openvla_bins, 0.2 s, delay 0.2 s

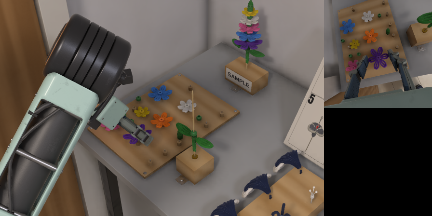R -62 52 1259, 44 40 80, 66 47 -59, 62. Base. Camera 919, -6 -75 -66

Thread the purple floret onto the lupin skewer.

138 116 100 128 126 127 114 128 128 128
